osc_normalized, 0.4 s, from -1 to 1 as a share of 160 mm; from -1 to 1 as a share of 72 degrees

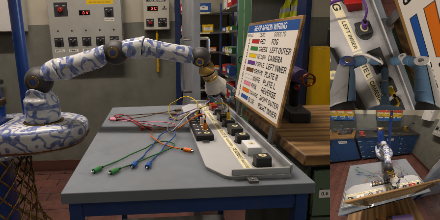R 816 -9 925, 46 33 -82, 65 -76 6, 23, tips 0 -20 133, 17 10 132, -16 9 132. Base. Camera 519 -1267 1203, 3 97 -22, 100 -4 -3

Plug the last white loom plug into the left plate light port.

[-0.005, -0.004, 0.012, 0.000, 0.000, 0.000, 0.66, 0.000, -0.003, -0.006, 0.000, 0.000, 0.000, 0.000, 0.000, 0.000, 0.000, 0.000, 0.000]
